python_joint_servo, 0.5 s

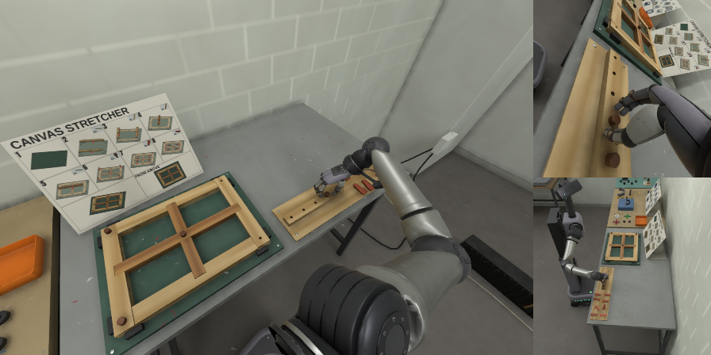R joints 138 124 58 88 -79 -92 -78, 279 -496 33, 1 0 -100, 64 77 0, 30, tips 13 18 104, 20 60 106, 5 61 105, -8 34 55. Torso joints 774. Base. Head -43 48. Camera 107 -57 587, 49 -46 -74, -68 -73 0
arm.servo_j([2.416, 2.167, 1.014, 1.529, -1.379, -1.601, -1.355])
arm.gripper.move(0.030)
arm.move_thumb(0.013, 0.018, 0.104)
arm.move_index(0.020, 0.060, 0.106)
arm.move_middle(0.005, 0.061, 0.105)
arm.move_ring(-0.008, 0.034, 0.055)
torso.move(0.774)
base.move(0.000, 0.000, 0.000)
head.move(-0.754, 0.839)

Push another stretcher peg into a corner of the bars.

arm.servo_j([2.417, 2.167, 1.015, 1.529, -1.377, -1.602, -1.354])
arm.gripper.move(0.016)
arm.move_thumb(0.013, 0.024, 0.104)
arm.move_index(0.020, 0.050, 0.106)
arm.move_middle(0.005, 0.052, 0.105)
